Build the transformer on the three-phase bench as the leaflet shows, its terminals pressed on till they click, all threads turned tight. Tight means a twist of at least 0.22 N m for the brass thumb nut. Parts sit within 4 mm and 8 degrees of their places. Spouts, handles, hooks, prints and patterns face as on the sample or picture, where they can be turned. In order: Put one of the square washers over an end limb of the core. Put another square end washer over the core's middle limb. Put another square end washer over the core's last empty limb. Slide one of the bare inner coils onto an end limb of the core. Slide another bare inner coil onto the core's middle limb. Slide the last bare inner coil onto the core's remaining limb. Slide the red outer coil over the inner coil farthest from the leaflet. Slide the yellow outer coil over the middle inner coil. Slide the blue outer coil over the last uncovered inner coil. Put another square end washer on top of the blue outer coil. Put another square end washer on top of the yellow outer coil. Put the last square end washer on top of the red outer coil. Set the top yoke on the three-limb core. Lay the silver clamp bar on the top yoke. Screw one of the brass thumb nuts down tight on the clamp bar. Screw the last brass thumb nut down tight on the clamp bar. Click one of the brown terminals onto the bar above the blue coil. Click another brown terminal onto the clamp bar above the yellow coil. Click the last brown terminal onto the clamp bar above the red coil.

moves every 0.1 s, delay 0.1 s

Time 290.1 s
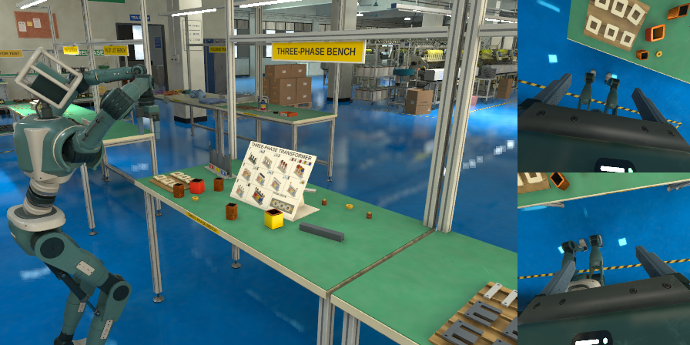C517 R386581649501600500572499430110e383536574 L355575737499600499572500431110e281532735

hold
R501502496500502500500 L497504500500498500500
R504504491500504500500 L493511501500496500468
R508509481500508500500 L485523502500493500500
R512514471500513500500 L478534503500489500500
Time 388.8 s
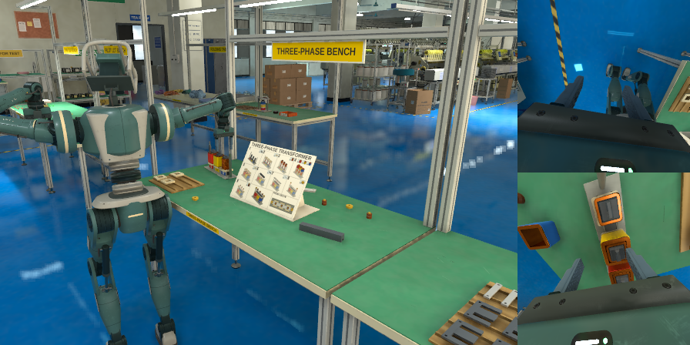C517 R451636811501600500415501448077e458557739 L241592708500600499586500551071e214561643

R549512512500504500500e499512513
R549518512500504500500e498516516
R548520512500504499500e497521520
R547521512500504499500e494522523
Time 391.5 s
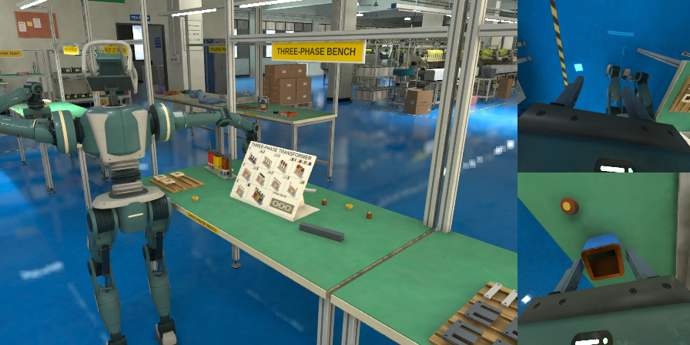C517 R489660819502600499409501458077e451579760 L241592709500600499586500551071e214561643

hold
hold
hold
hold
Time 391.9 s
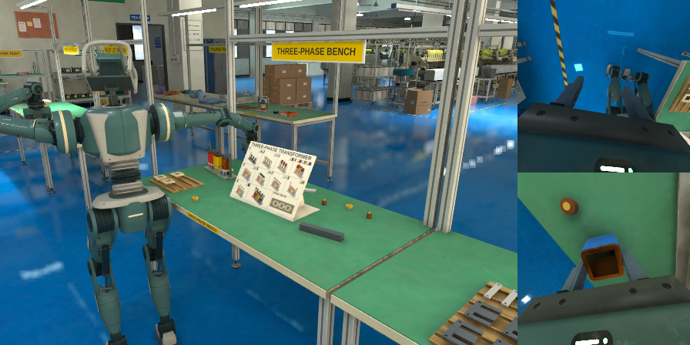C517 R489660819502600499409501458059e451579760 L241592709500600499586500551071e214561643

hold
R500498500500500500493
R499492501
R496485503
R488476510500499500500
R478469517
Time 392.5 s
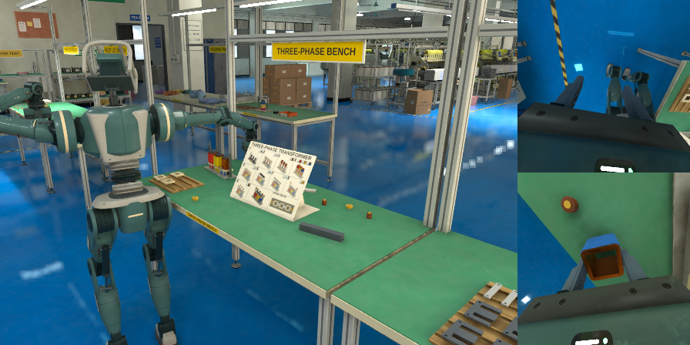C517 R488657820502600498409501458059e452578759 L241592709500600499586500551071e214561643

R469469523501498500500
R464472526501497500500
R460474524500497501500
R458473520500497501500
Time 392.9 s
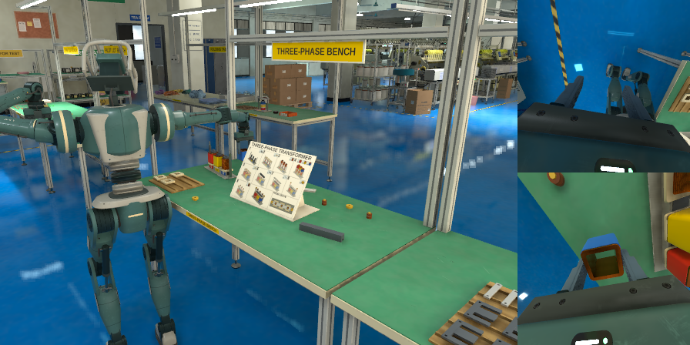C517 R475645830502600499411501455059e452577760 L241592709500600499586500551071e214560643

R457471513500497500500
R456470505500497500500
R457470496500497501500
R458471488500497501500
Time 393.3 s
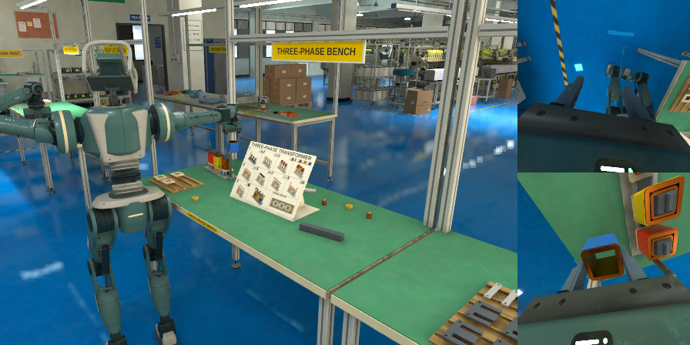C517 R457634835502600499413501451059e451576761 L241592709500600499586500551071e214560643

R459472479500497500500
R461473474500497500500
R464474470500497501500e510491480
R467477470500497501500
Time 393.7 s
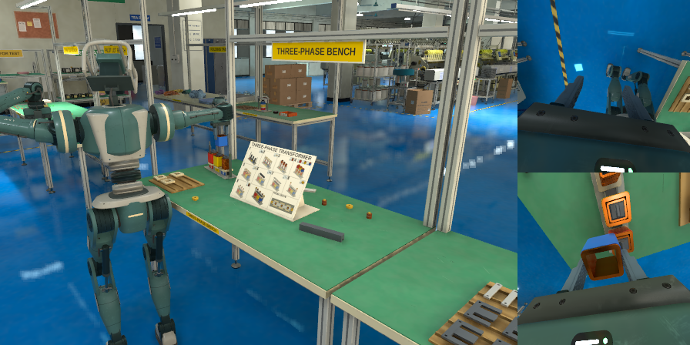C517 R441623827502600500415502448059e455571754 L241592709500600499586500551071e214560643

R475482475
R483488483
R491494491499499501500
hold
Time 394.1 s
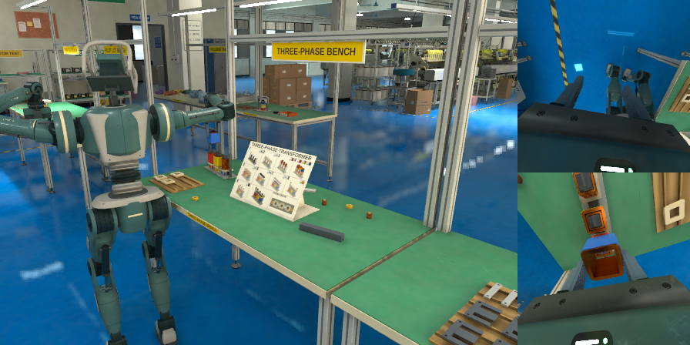C517 R431616818502600500416502446059e457569748 L241592709500600499586500551071e214561643

hold
hold
B499500500
B491499499
B476497498
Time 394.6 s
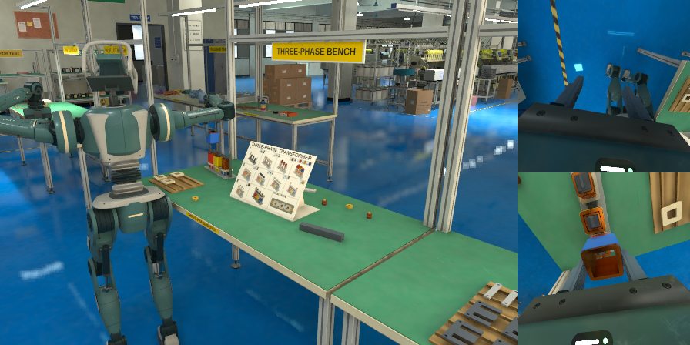C517 R431616818501600500416501445059e457569748 L241592709500600499586500551071e214561643

B460495498
B450494497
B447493497
B451494497
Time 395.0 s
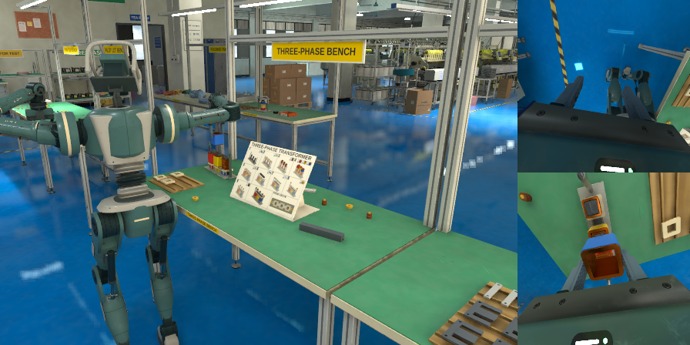C517 R441616806501600500416501446059e467569736 L250592698500600499586500551071e222561632

B462495498
R499498500 B478497499
hold
hold
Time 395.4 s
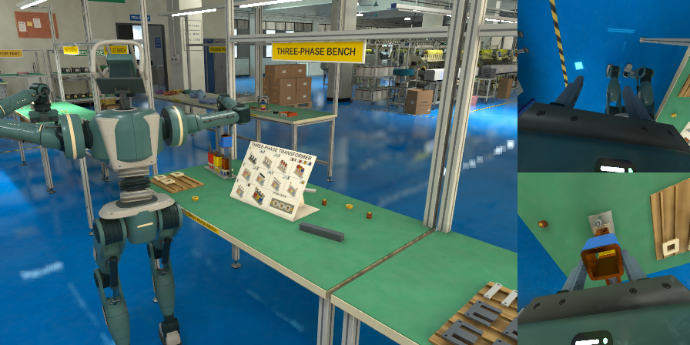C517 R452616791501600500416501446059e477569721 L261592685500600500587500550071e233561620

hold
hold
hold
hold
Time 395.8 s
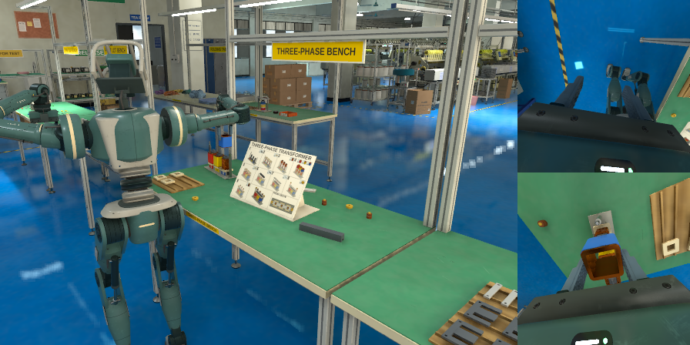C517 R452616792501600500416501446059e477569722 L260592686500600499587500550071e232561620

hold
R500507500
R500517500
R500522499501500500500
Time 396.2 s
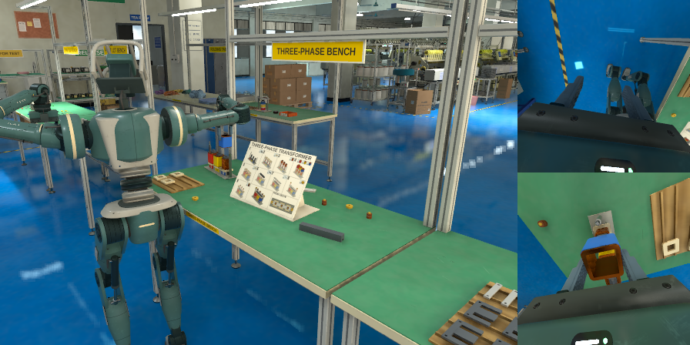C517 R452617793501600500416501446059e477569722 L260592686500600499587500550071e232561620

R500520500
R500511500
R500503500
hold
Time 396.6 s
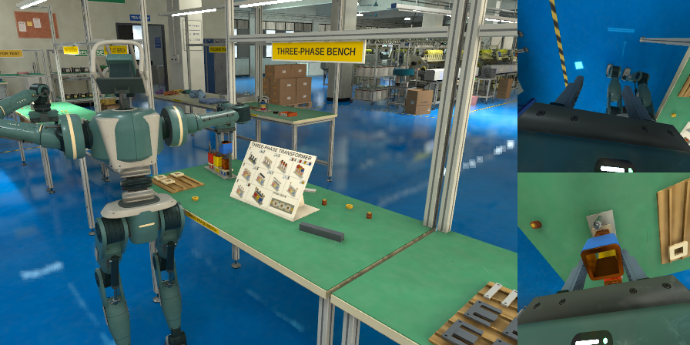C517 R452626792501600501416502446059e477568721 L260592686500600499587500550071e232561620

hold
hold
hold
R499497500
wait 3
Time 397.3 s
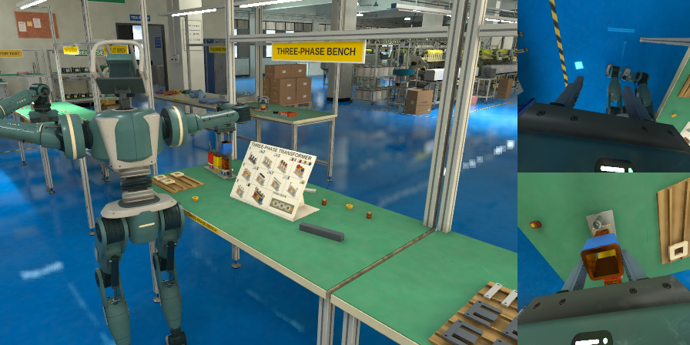C517 R452626792501600501416502446059e477568721 L260592686500600499587500550071e232561620

R499500499
R498503499
R498505499
R499508500
R500514500
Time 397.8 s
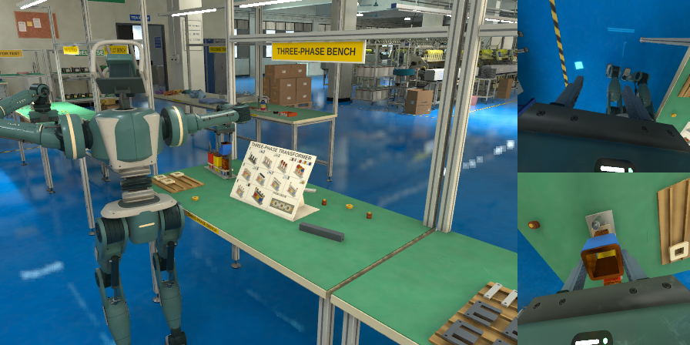C517 R451627792501600501416502446059e477568721 L260592686500600499587500550071e232561620

R501521500
R501528500
R500532500
R500531500
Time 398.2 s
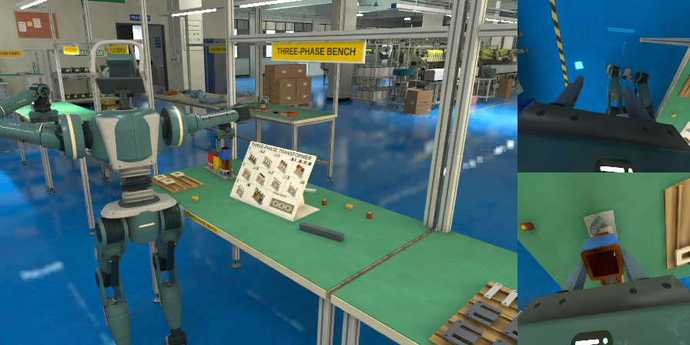C517 R451636792501600501416501446059e477568722 L260592686500600499587500550071e232561620

R501527499500501500500
R500518499
R500509500
R500501500
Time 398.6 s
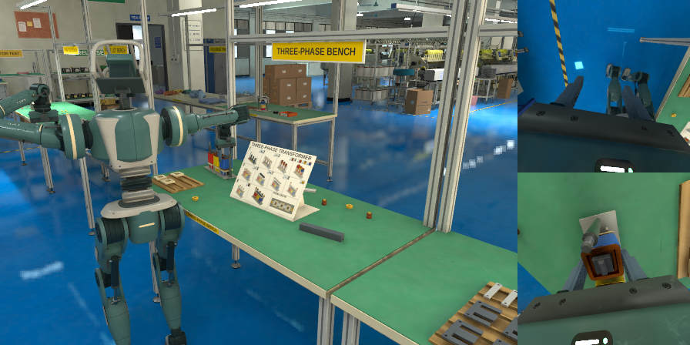C517 R452649792501600501416501446059e476570725 L260592686500600499587500550071e232561620

hold
hold
hold
R500500500500500500512
hold
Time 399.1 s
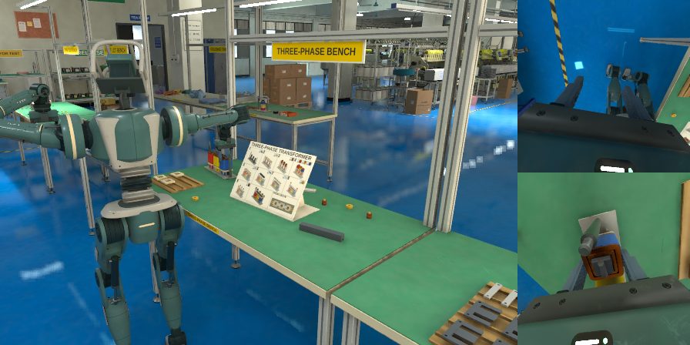C517 R452649792501600501416501446059e476570725 L260592686500600499587500550071e232561620

hold
hold
R500499500
R499492499
R498483499
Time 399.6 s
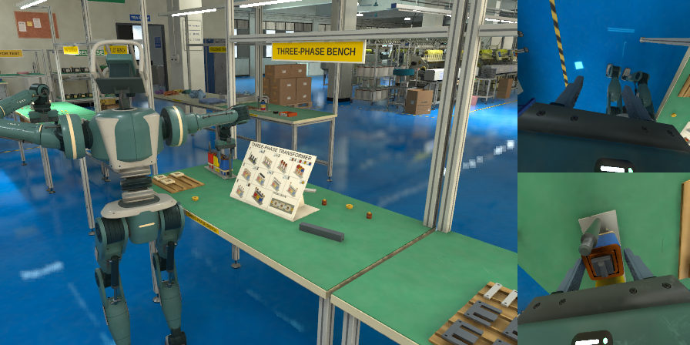C517 R452649792501600501416501446071e476570725 L260592686500600499587500550071e232561620

R491473499500499500500
R481469498500498500507
R467476496499497500500
R458488494499497500500
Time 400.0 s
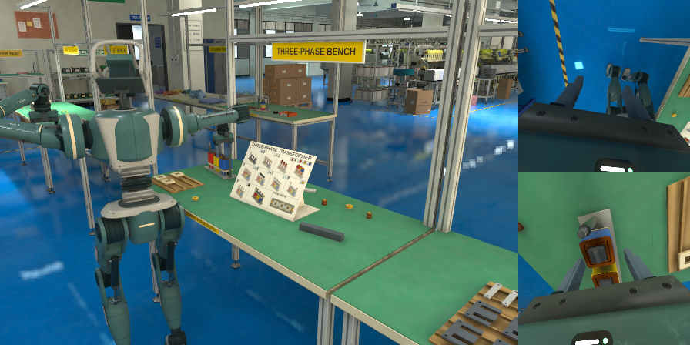C517 R448639792501600501416502445071e477569723 L260592685500600499587500550071e232561620

R452502493499496500500
R451512493500496500500
R451519493500496500500
R452521493500497500500
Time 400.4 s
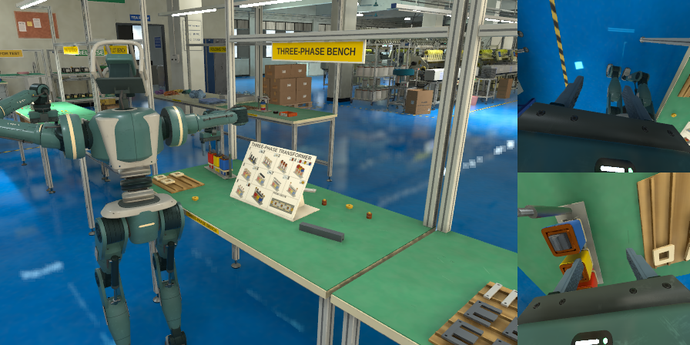C517 R429638789501600501419501441078e474573730 L260592685500600499587500550071e232561620

R451521494499496500500
R451521494500496500500
R451521493500496500500e478521526
R452521493500496500500
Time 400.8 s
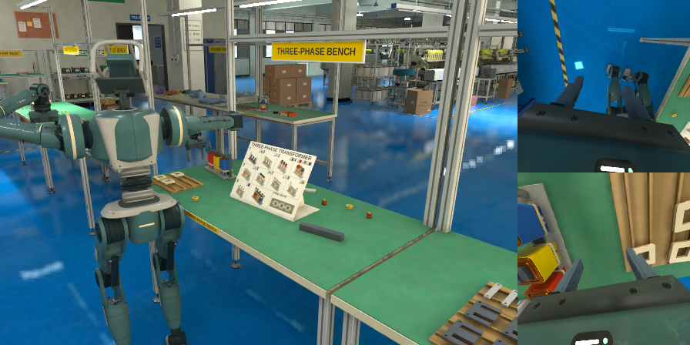C517 R408647787501600500422501437078e467582741 L260592686500600499587500550071e232561620

R453520495500496501500
R456520494500497500500
R466515495500498500500
R476510497500498500500
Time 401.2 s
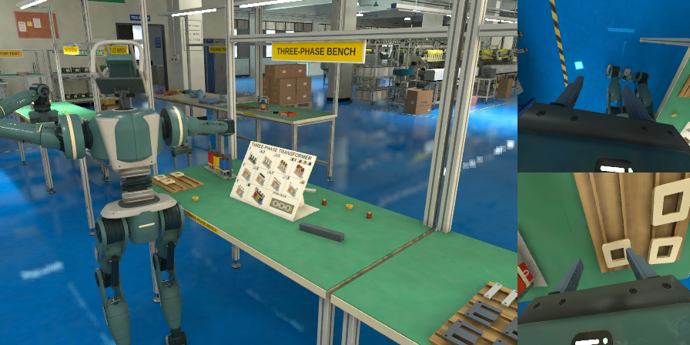C517 R388656784501600500426501433078e455591751 L260592686500600499587500550071e232561620

R489505499
hold
hold
hold
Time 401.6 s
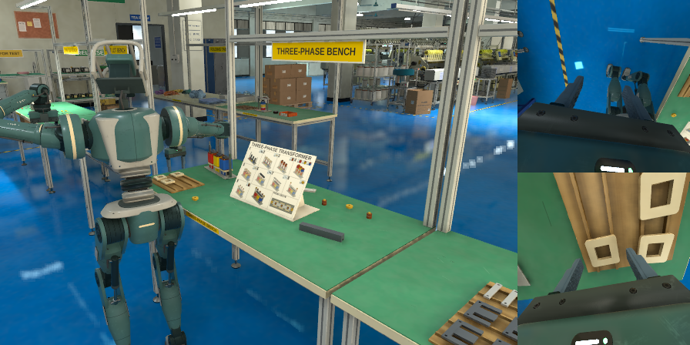C517 R382659784501600500427501432078e450594754 L260592686500600499587500550071e232561620

hold
R500508500
R501515501
R501517501
R500513501
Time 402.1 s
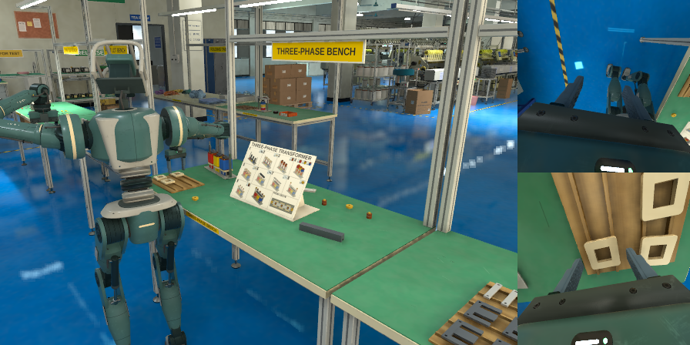C517 R382662784501600500427501432078e450595754 L260592685500600499587500550071e232561620

hold
R500502500
hold
R500500500500500500476
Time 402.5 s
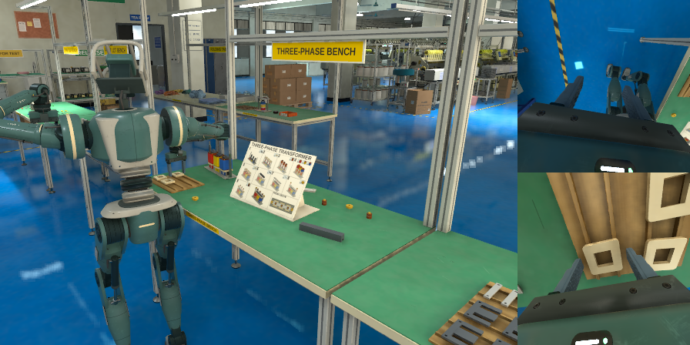C517 R382665784501600500427501432078e450597754 L260592685500600499587500550071e232561620

hold
hold
hold
hold
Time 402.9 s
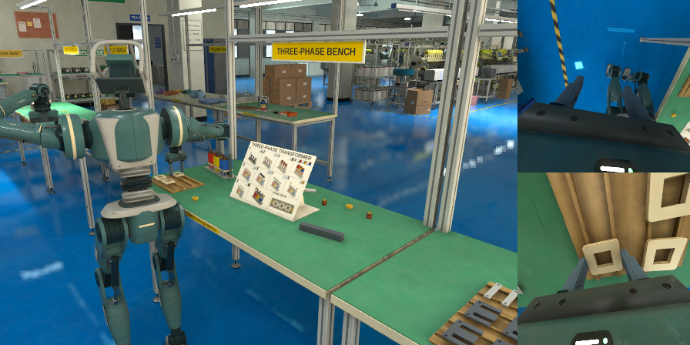C517 R382665784501600500427501432059e450597754 L260592686500600499587500550071e232561620

hold
R502496500500500500494
R506489501
R516481502500501500500
R529476503500503500500
